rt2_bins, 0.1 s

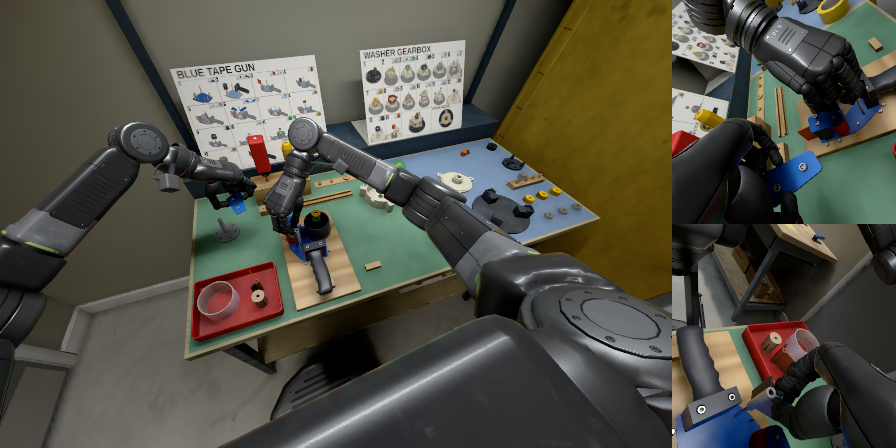R 438 -61 118, -5 4 -100, -56 83 7, 0, tips 15 42 123, 23 54 125, 7 54 124, -10 43 56, -22 41 51. L 537 48 156, 0 0 -100, -19 98 0, 18, tips 16 -23 107, 17 -68 108, 6 -45 65, -10 -42 58, -22 -41 53. Base. Head -22 51. Camera 68 -29 577, 58 -24 -78, -38 -93 0

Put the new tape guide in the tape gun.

0 128 128 126 128 128 128 255 128 128 128 128 128 128 128 128 128 128 128 128 128 128 128 128 128 128 128 128 128 216 128 128 128 128 128 128 128 128 128 128 128 128 128 128 128 128 128 128 128 128
